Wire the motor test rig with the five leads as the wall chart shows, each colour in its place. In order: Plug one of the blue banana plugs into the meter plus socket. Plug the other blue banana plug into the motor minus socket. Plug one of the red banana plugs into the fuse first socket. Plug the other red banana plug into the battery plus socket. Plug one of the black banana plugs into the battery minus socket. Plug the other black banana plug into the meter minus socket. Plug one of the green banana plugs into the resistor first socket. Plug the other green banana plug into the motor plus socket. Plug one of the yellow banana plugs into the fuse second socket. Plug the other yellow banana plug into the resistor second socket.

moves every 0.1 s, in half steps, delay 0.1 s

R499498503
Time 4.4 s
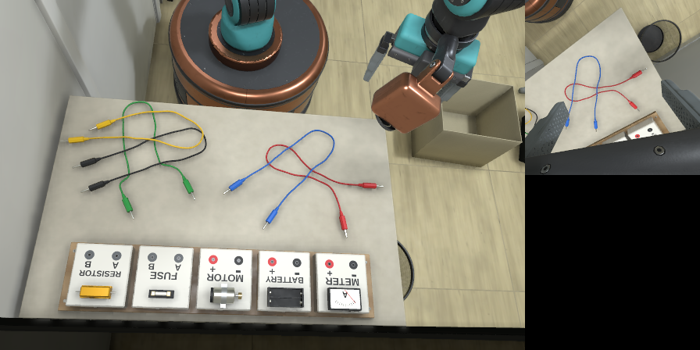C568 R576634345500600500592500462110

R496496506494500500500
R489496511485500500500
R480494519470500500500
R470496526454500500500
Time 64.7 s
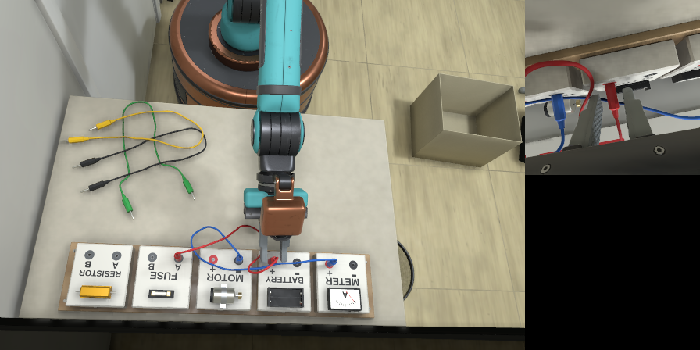C568 R527681280503548413600500503025

R495450582496500500500
R483436599494500506500
R460430605495498516500
R441438590503488536500
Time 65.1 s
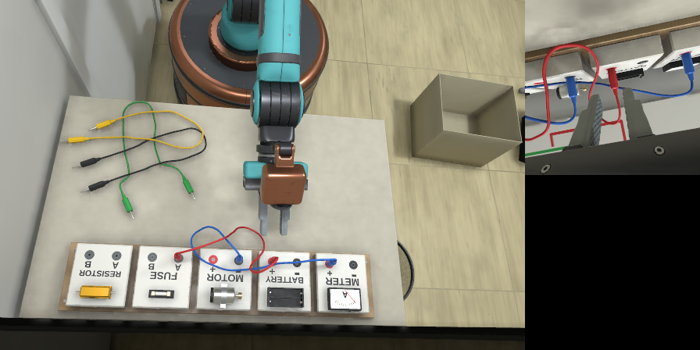C568 R526674293502546411600501503025

R427454565514476565500
R420470544524464585500
R411482530531458595500
R405488525535456597500
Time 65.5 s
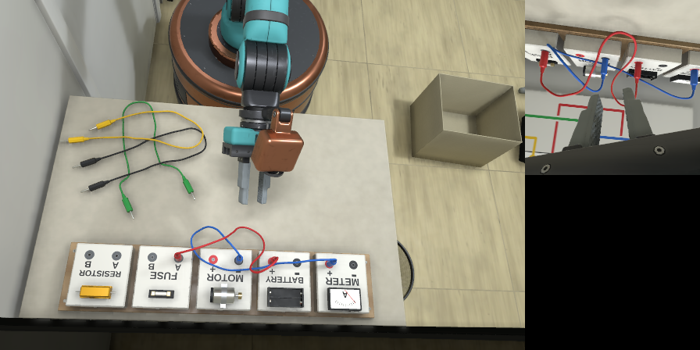C568 R514667303497553415592535518025

R399494526540454595500
R391498527543452591500
R386502529548450588500
R380504530551450584500
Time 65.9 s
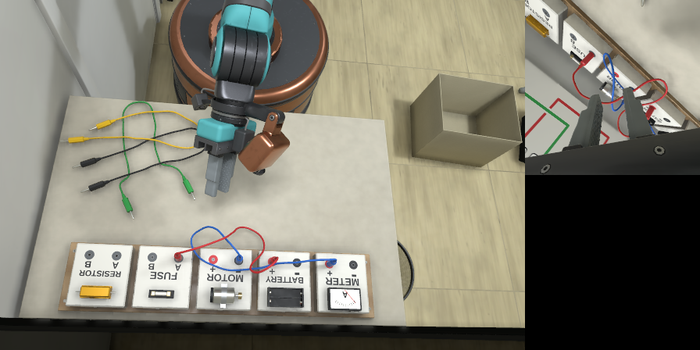C568 R498666307486566426553568551025

R374508531556450581500
R369512535559450575500
R365516537563448569500
R364524538567450561500
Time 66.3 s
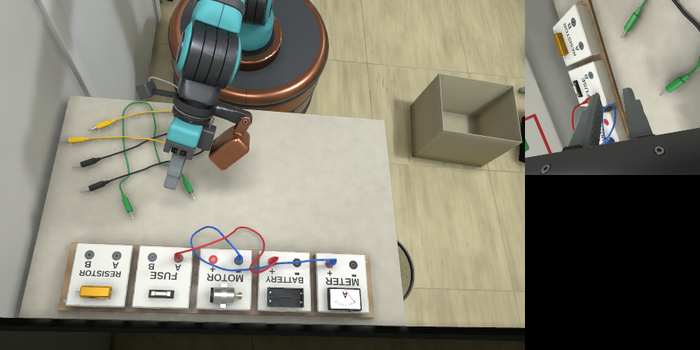C568 R477668312473577443503560580025

R363530539570450554500
R373538537570454547500
R390542534565458537500
R416544528552468527500
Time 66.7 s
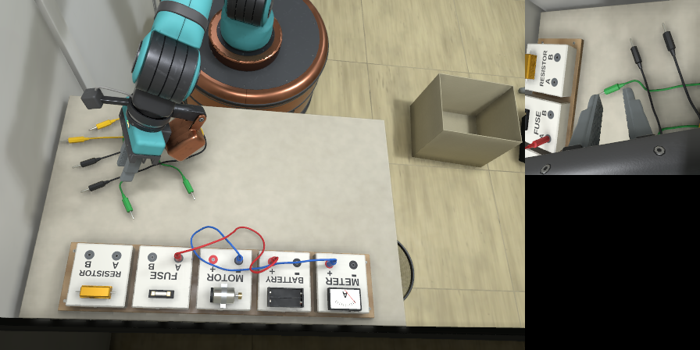C568 R456674318461585465465522591025

R444544520535482515500
R468536511
R486522506508500502500
hold
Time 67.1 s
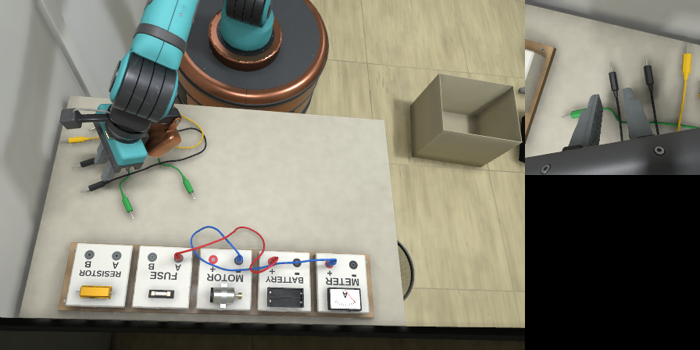C568 R446681321457587477454500589025

hold
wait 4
R500498500
hold
hold
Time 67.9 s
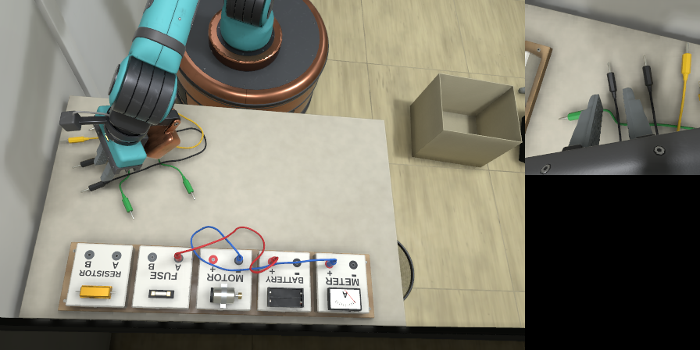C568 R446681321457587478455500589025

hold
R496512498
R491526495500502500500
R486542493
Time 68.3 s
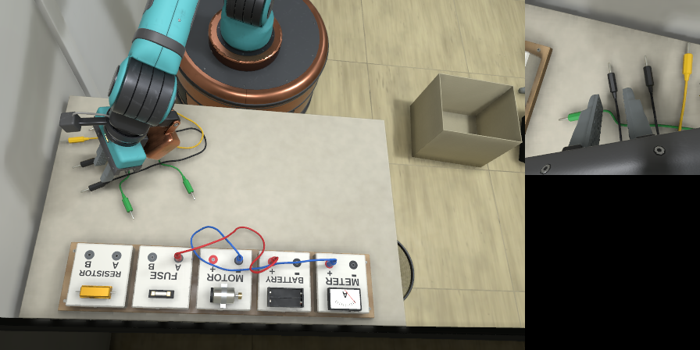C568 R446682321457587478455500589025

R484548492500504500500
R482546491
R482540491
R483532494
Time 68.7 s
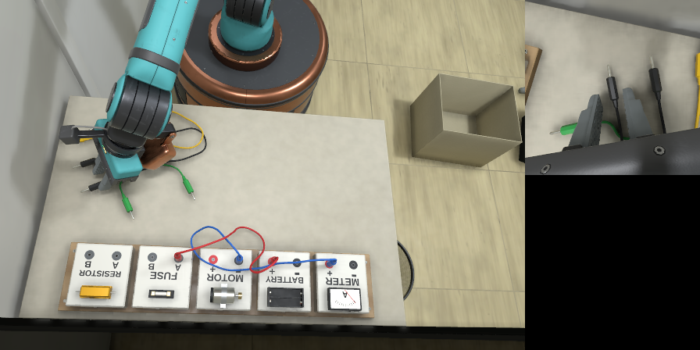C568 R443690319456587479456500590025

R487522496
R492512498
R496506500
hold
